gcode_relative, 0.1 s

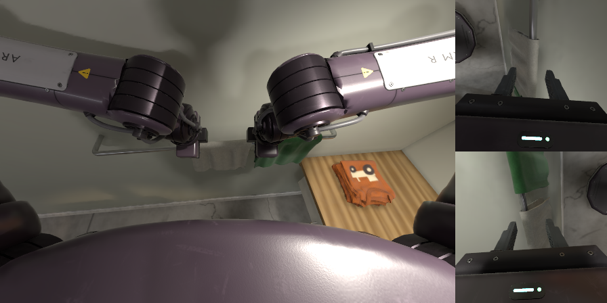R 399 -92 851, 42 0 -91, -91 0 -42, 50. L 398 97 850, 42 0 -91, 91 0 42, 50. Base. Head 0 58. Camera 125 2 1236, 53 0 -85, 0 -100 0

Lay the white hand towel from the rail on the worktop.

M100 (base) 0.6 2.9 0.9
